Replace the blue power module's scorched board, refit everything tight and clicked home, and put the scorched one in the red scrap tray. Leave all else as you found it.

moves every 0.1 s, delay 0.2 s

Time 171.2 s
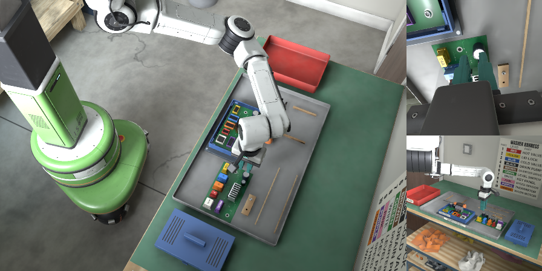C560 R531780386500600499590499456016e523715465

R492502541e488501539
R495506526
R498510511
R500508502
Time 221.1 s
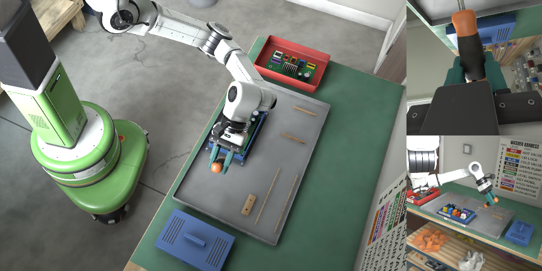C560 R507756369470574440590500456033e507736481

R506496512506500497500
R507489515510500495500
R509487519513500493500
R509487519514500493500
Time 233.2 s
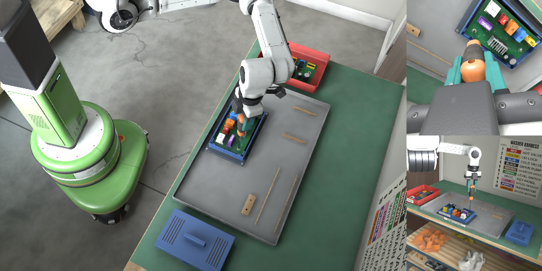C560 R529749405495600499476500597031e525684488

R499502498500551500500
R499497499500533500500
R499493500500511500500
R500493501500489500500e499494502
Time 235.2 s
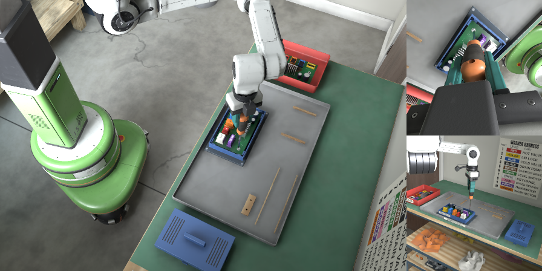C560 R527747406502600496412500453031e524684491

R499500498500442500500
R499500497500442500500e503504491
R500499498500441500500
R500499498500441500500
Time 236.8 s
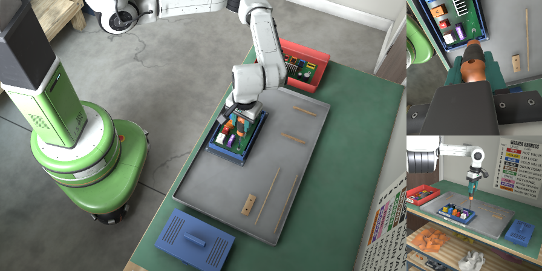C560 R527749404503600504583500444031e525690484

R499503502500557500500e499491505
R499503502500555500500
R499503502500555500500
R499503502500555500500e498495506
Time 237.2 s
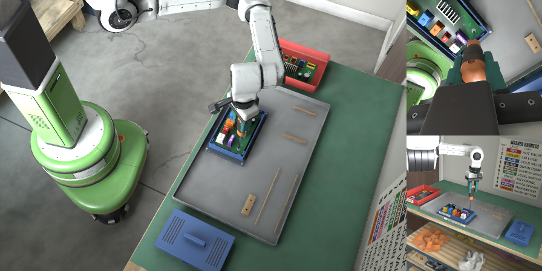C560 R527749404504600502543500410031e525687486

R500503502500555500500
R500503503500555500500
R501503502500555500500e498497505
R501503502500555500500
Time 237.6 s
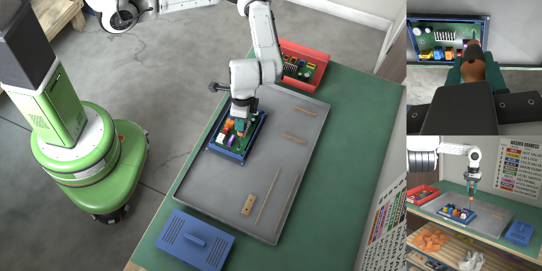C560 R526749405505600498466500406031e524685489

R501503501500554500500
R502503501500554500500e499498502
R502503501500555500500
R502503501500555500500
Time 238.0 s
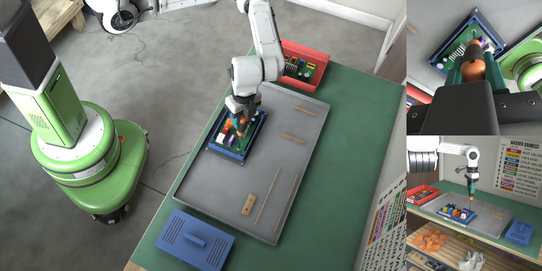C560 R527749406502600496410500457031e524684491

R502503500500555500500e501499496
R502503499501555500500
R501503499500555500500
R501503499500555500500e502500495
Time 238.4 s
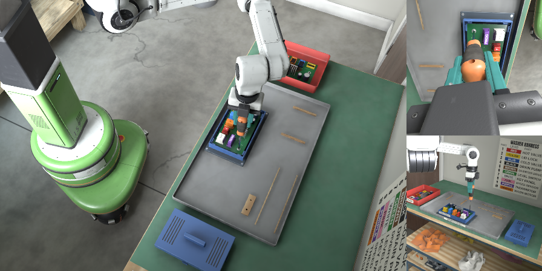C560 R528749406498600495406500534031e524683491

R501503499500554500500
R501503498500554500500
R500503498500555500500e503497491
R500503498500555500500
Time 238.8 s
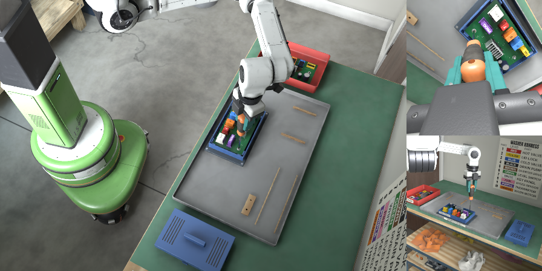C560 R529749406496600498457500590031e524682489

R499503498500555500500
R499502498500551500500e502500494
R499498499500533500500
R500493500500511500500
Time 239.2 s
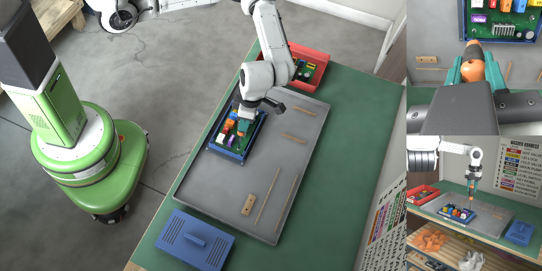C560 R529749405496600501534500594031e525682486

R500493501500489500500
R500496501500473500500e499497504
R500500502500458500500e499498505
R500500502500448500500
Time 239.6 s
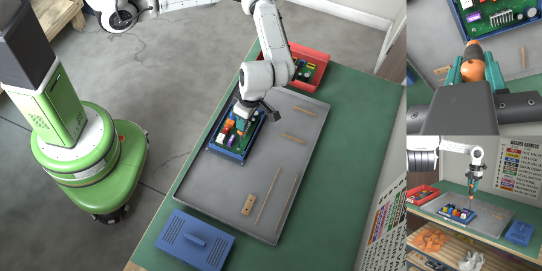C560 R529747405496600502553500585031e526680485

R499499502500443500500
R499499502500442500500e498500507
R499500502500442500500
R498500502500442501500e498498506
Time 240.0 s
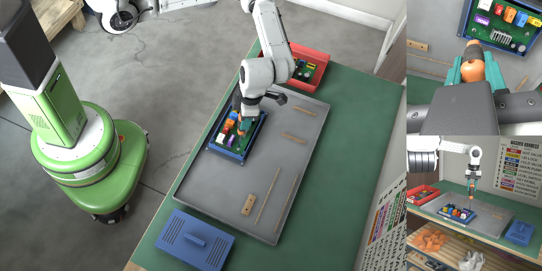C560 R529747405496600499486500599031e525681488

R498499501500441500500
R498499501500441500500
R497499501500442500500
R497500500500442500500e500498501
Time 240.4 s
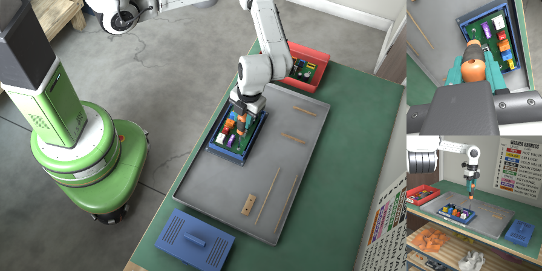C560 R528747406498600496416500554031e524680490

R497500499500441500500
R498499499500441500500
R498499499500442500500e502499496
R498499498500442500500
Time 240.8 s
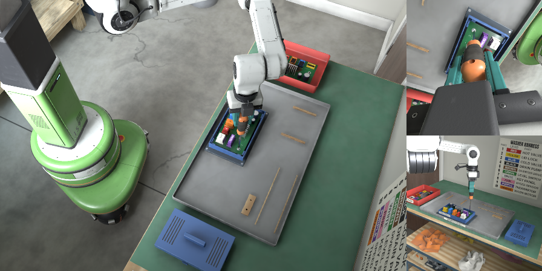C560 R527747406502600496404500473031e524680491

R499500497500441500500
R499500497500441500500e503501493
R500500498500442500500
R500499498500442500500
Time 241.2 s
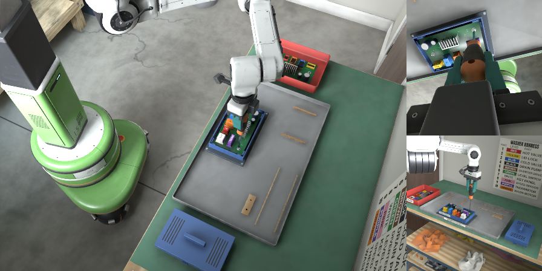C560 R526747406504600498457500410031e525681489

R501499498499441500500e501504494
R501499498500443500500
R501500499500451500500e502502495
R501501499500462500500
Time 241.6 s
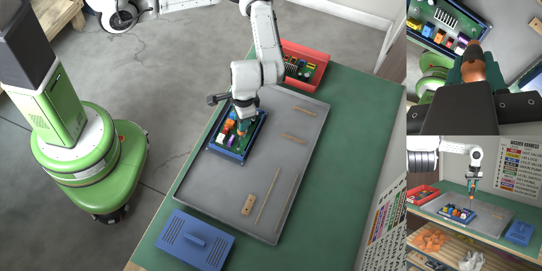C560 R527747405504600502540500408031e525682486

R500499500500478499500
R499501499
R499506500
R500508500
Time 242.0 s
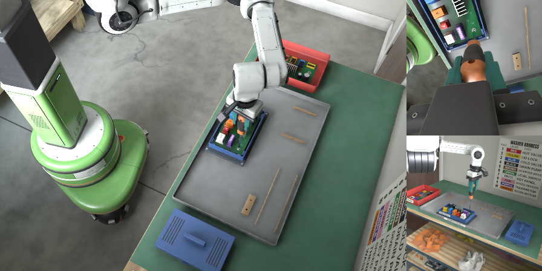C560 R527747404503600504582500443031e526683484

hold
hold
R500503501500524501500e499499503
R499503501500548501500
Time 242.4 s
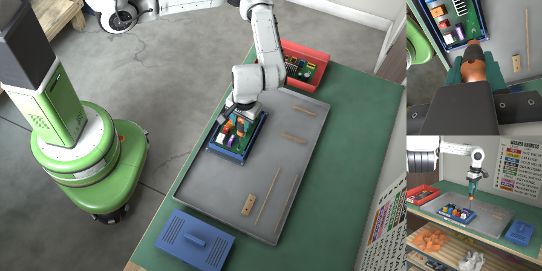C560 R527749404503600504583500444031e526685484

R498503502500557500500e498496506
R498503502500556500500
R499503502500555501500e498497508
R499503502500555501500
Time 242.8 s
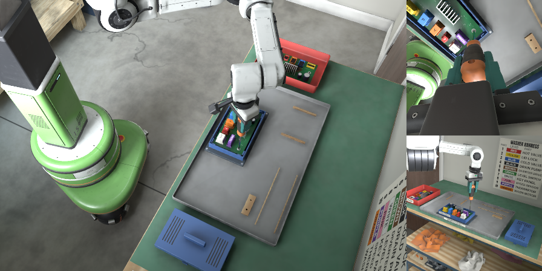C560 R527749404504600502543500410031e526683485

R499504502500555500500e498496508
R500504502500555500500e498497506
R501504502500555501500e498499505
R501504502500554501500e498501504
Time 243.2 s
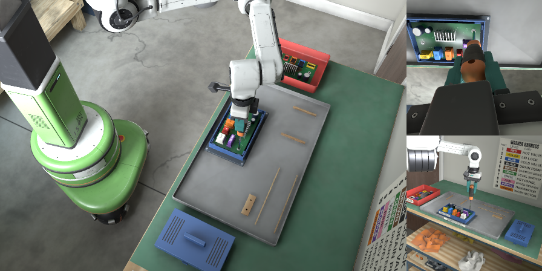C560 R526749405505600498466500406031e525681488

R501504502500554500500e498503506
R501504502500555500500e499501504
R502504501500555500500e499501501
R502504501500555500500e500501499
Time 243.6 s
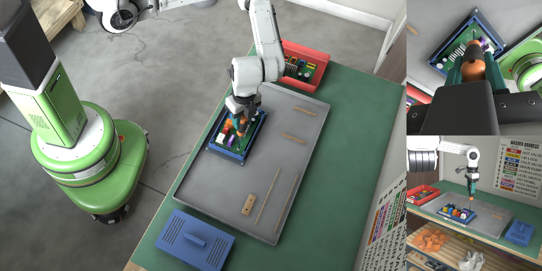C560 R527749406502600496410500457031e524680490

R502504500501555500500e501502498
R501504500500555500500e501503497
R502504500500554500500e501502497
R501504500500554500500e502501494
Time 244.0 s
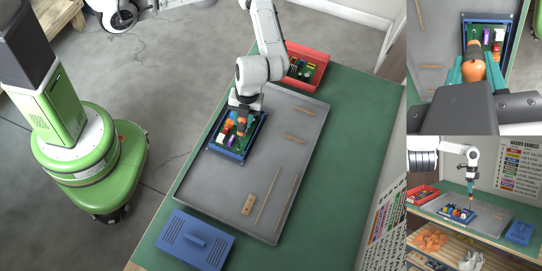C560 R528749406499600496406500534031e524680490

R501504499501555500500e503500493
R501504499500555500500
R501504499500555500500e502502494
R500504498500555500500e503499491
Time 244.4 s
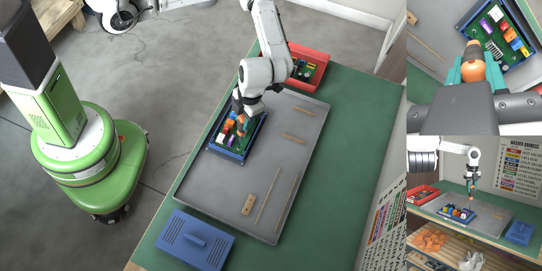C560 R528749406496600498457500590031e525680489

R500504498500555500500e503498491
R499503498500551500500e503499493
R499498499500532500500
R499493500500511500500
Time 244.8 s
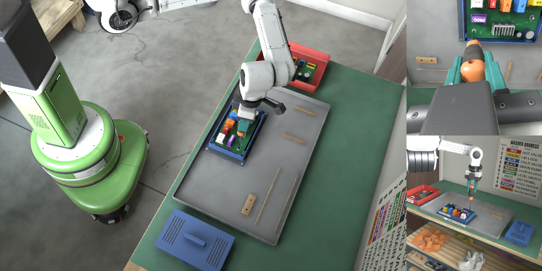C560 R529749405496600502534500594031e526679486

R500493501500489500500
R500496501500473500500
R500500502500458500500e499502505
R500500503500448500500
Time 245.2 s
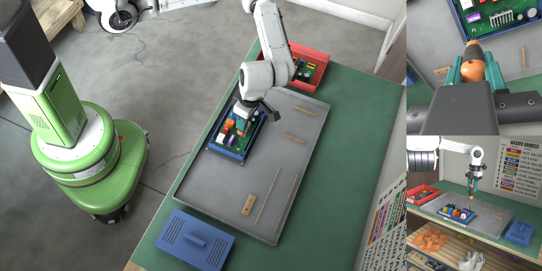C560 R529747405496600502553500585031e526678485

R500499503500443500500e498499508
R499499502500442500500
R498499501500441500500
R498500501500441500500
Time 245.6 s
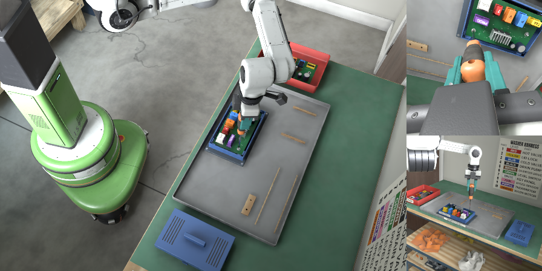C560 R529747406495600499486500599031e525679488

R498500501500442500500
R498500501500442500500
R497499501500442500500
R497499500500441500500
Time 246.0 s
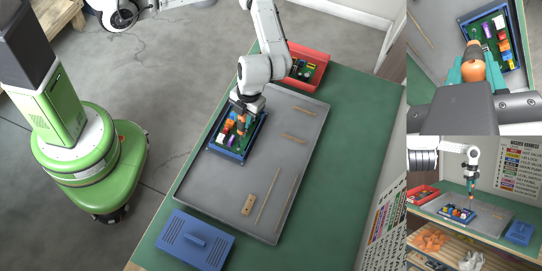C560 R528747406498600496416500554031e524681491

R497499499500441501500
R498500498500442501500
R498500498500442500500
R498500498500441500500
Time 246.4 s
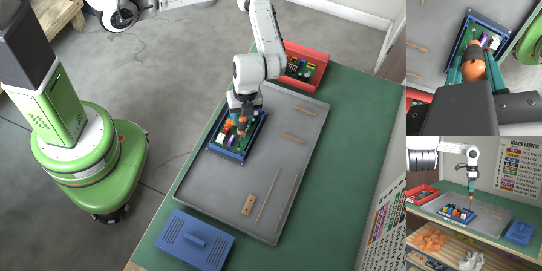C560 R527747406501600495404500472031e523683491

R499499498500441500500
R500499497500442500500
R500500497500442500500
R500500498500441500500
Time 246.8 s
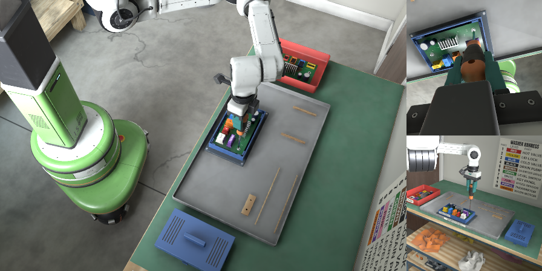C560 R526747406504600498457500410031e524687489

R501499499500441500500
R501499498500443500500
R501500498500451500500
R501500499500462500500e507443494
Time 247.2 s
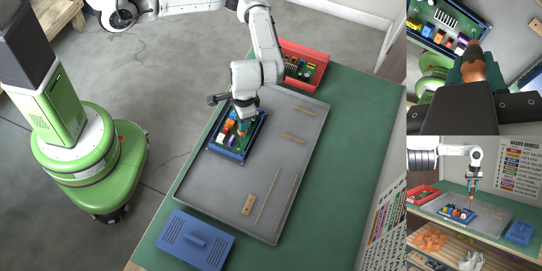C560 R527747405504600502540500408031e524692486

R501500500500479500500
R501500501500490500500
R500505500
R500508500
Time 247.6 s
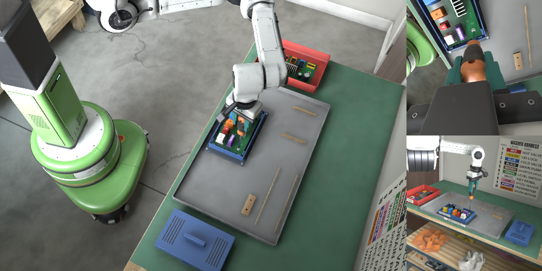C560 R527747404503600504581500442031e526680484

hold
R499504500
hold
hold
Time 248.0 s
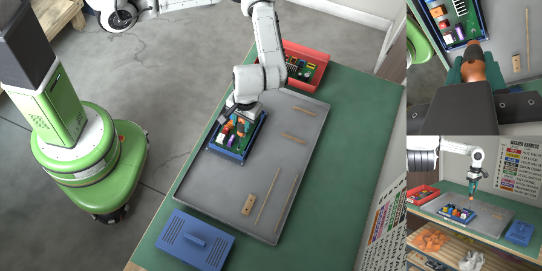C560 R527749404503600504583500444031e526680484

R499504501500524500500e500497502
R498504502500548500500e499497504
R498504502500557500500e499499506
R499504502500556501500e498500506
R499504502500555501500e498500506
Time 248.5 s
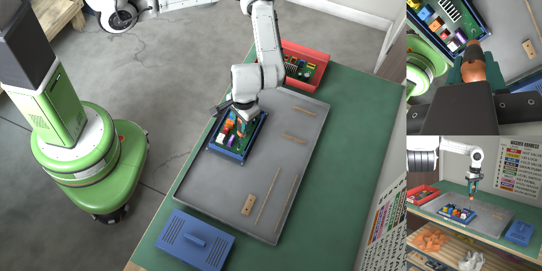C560 R527749404504600502552500415031e526679484

R499504503500555500500e498500506
R499504503500555500500
R500504503500555501500
R500504502500555501500
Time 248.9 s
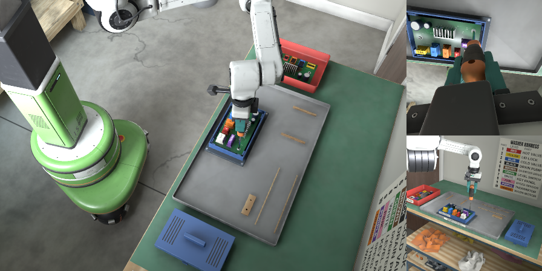C560 R526749405505600499476500403031e525678487

R500504502500555500500
R501504502500555500500
R501504502500555501500
R502504502500555501500
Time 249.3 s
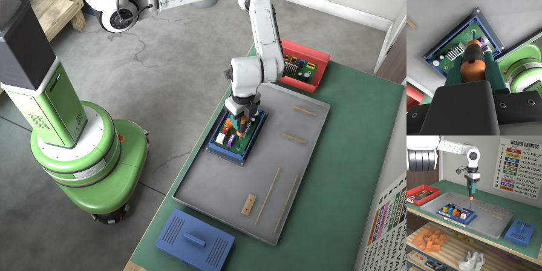C560 R527749406503600496414500449031e524679490

R501504501500555500500
R501504501501554500500
R501504500501555500500
R502504500501555500500
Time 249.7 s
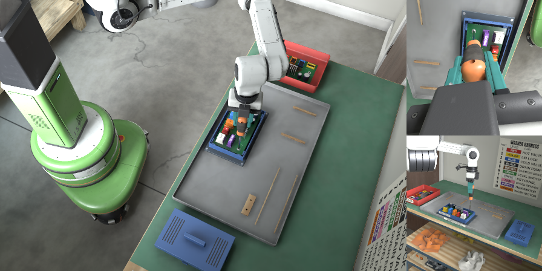C560 R528749406499600495403501524031e524681491

R502504500500555500500e503488493
R502504500500555500500e504487493
R501504499501555500500e503495493
R501504498501555499500e503501492
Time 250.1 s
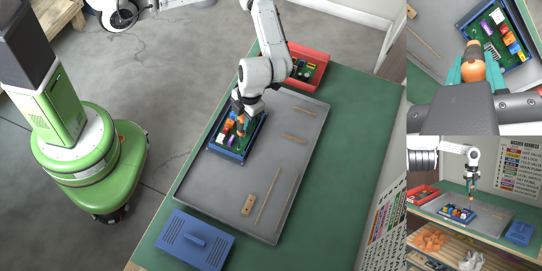C560 R528749406496600497449501586031e524680490

R501504499501555500500e503499491
R500504499500554500500e503501493
R500503499500551500500
R500498499500533499500
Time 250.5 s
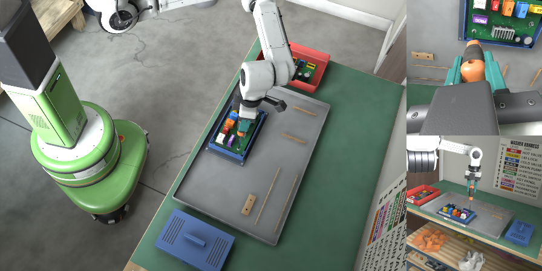C560 R529749405495600501525500597031e525678486

R500493500500511500500
R500492501500489500500
R500496501500473500500e499494502
R500500502500458500500e498496505
